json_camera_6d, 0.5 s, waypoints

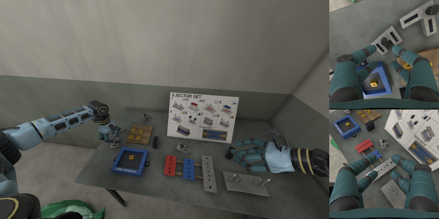R 272 156 401, -52 18 83, 72 -42 55, 26, tips 19 -21 131, 19 21 131, -19 21 131, -19 -21 131. L -313 168 658, 0 78 62, 40 -57 72, 27, tips 19 22 131, 19 -22 131, -19 -22 131, -19 22 131. Base. Camera 623, 0 -78 -62
{"right": {"position": [0.272, 0.156, 0.401], "rotation": [-0.452, -0.887, -0.092, 0.722, -0.425, 0.547], "gripper": 0.026, "thumb": [0.019, -0.021, 0.131], "index": [0.019, 0.021, 0.131], "middle": [-0.019, 0.021, 0.131], "ring": [-0.019, -0.021, 0.131]}, "left": {"position": [-0.313, 0.168, 0.658], "rotation": [-0.916, -0.249, 0.314, 0.401, -0.572, 0.715], "gripper": 0.027, "thumb": [0.019, 0.022, 0.131], "index": [0.019, -0.022, 0.131], "middle": [-0.019, -0.022, 0.131], "ring": [-0.019, 0.022, 0.131]}, "base": [0.000, 0.000, 0.000]}

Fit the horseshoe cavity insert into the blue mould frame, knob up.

{"right": {"position": [0.272, 0.156, 0.401], "rotation": [-0.452, -0.887, -0.092, 0.721, -0.425, 0.547], "gripper": 0.026, "thumb": [0.019, -0.022, 0.131], "index": [0.019, 0.022, 0.131], "middle": [-0.019, 0.022, 0.131], "ring": [-0.019, -0.022, 0.131]}, "left": {"position": [-0.313, 0.196, 0.681], "rotation": [-0.916, -0.249, 0.315, 0.401, -0.572, 0.716], "gripper": 0.014, "thumb": [0.019, 0.014, 0.131], "index": [0.019, -0.015, 0.131], "middle": [-0.019, -0.015, 0.131], "ring": [-0.019, 0.015, 0.131]}, "base": [0.000, 0.000, 0.000]}
